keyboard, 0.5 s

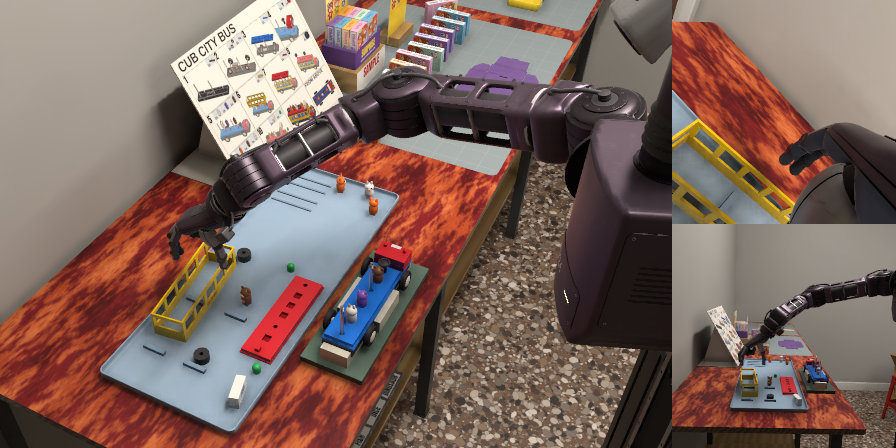R -220 884 924, 1 100 0, -94 1 34, 70, tips 12 -2 105, 20 81 105, 6 80 105, -8 34 55, -17 33 50. Base. Camera 987, 0 66 75, 100 0 0

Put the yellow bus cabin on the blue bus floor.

> a8 f4
